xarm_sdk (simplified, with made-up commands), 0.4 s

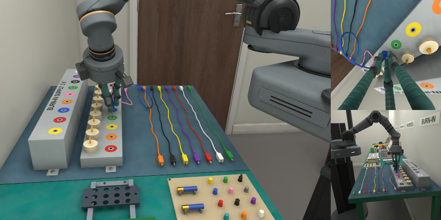R 481 375 57, 34 -24 -91, -75 52 -42, 18. Base. Camera -219 686 415, 72 -54 -44, -57 -82 6
arm.set_servo_cartesian([480.6, 375.0, 56.7, -155.3, -0.4, -124.7])
arm.set_gripper_position(121)
base.move(0.0, 0.0, 0.0)

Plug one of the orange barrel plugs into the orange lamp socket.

arm.set_servo_cartesian([476.0, 377.8, 68.0, -155.1, -0.4, -124.7])
arm.set_gripper_position(195)
base.move(0.1, 0.0, 0.0)
